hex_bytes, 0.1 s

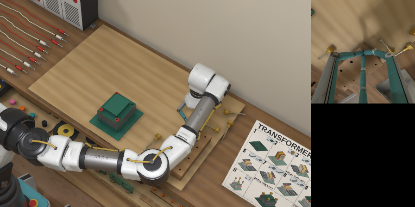R 229 1466 990, 0 100 0, 95 0 -30, 3, tips 0 -7 198, 8 4 199, -7 4 198. Base. Camera 2343, 5 80 59, 100 -6 0

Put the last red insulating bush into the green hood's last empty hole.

7FE7397C080B7FF86CFFF8007F380080D80D8077ED80D801800800800
